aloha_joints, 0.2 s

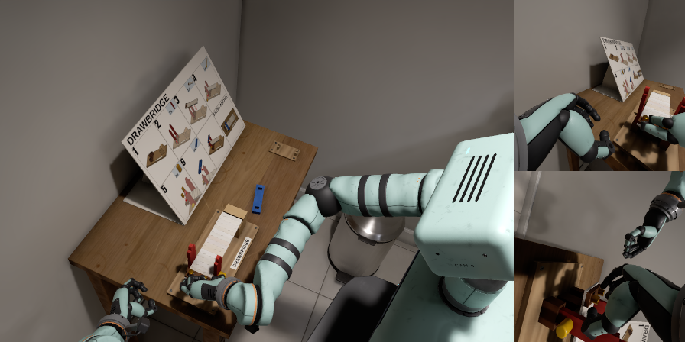R joints 64 6 -82 91 41 -119 77, 444 65 886, 50 -56 -66, 74 67 -1, 23, tips 14 15 91, 14 64 91, 5 36 62. L joints 26 42 -20 89 108 -63 24, 500 175 906, -23 -71 -67, -95 32 -2, 11, tips 15 -23 90, 14 -56 92, 5 -37 62. Torso joints 290. Base. Camera 145 404 1842, 31 -55 -78, -81 -58 8
[0.460, 0.736, -0.348, 1.550, 1.878, -1.105, 0.414, 0.14, 0.015, -0.023, 0.090, 0.014, -0.056, 0.092, 0.005, -0.037, 0.062, 1.112, 0.113, -1.438, 1.596, 0.711, -2.078, 1.346, 0.29, 0.014, 0.015, 0.091, 0.014, 0.064, 0.091, 0.005, 0.036, 0.062, 0.290, 0.000, 0.000, 0.000]

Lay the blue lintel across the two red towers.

[0.460, 0.736, -0.348, 1.550, 1.877, -1.105, 0.414, 0.14, 0.015, -0.023, 0.090, 0.014, -0.056, 0.092, 0.005, -0.037, 0.062, 1.112, 0.117, -1.431, 1.620, 0.711, -2.098, 1.363, 0.29, 0.014, 0.015, 0.091, 0.014, 0.064, 0.091, 0.006, 0.037, 0.062, 0.290, 0.000, 0.000, 0.000]
